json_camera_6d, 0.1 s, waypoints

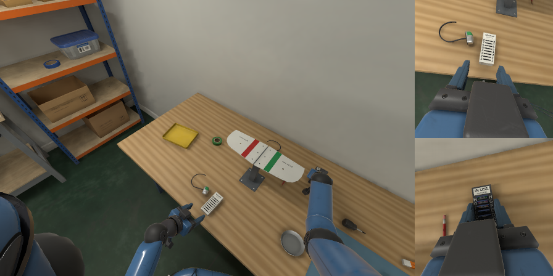R 580 196 943, 48 6 88, 75 49 -44, 45. L -51 323 779, 52 1 85, 73 51 -46, 64. Base. Camera 872, 0 -67 -75
{"right": {"position": [0.580, 0.196, 0.943], "rotation": [0.455, -0.871, -0.187, 0.753, 0.488, -0.441], "gripper": 0.045}, "left": {"position": [-0.051, 0.323, 0.779], "rotation": [0.438, -0.862, -0.255, 0.731, 0.506, -0.457], "gripper": 0.064}, "base": [0.000, 0.000, 0.000]}

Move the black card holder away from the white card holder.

{"right": {"position": [0.578, 0.205, 0.952], "rotation": [0.455, -0.869, -0.194, 0.753, 0.492, -0.437], "gripper": 0.064}, "left": {"position": [-0.050, 0.323, 0.778], "rotation": [0.439, -0.862, -0.252, 0.729, 0.506, -0.460], "gripper": 0.064}, "base": [0.000, -0.001, 0.001]}
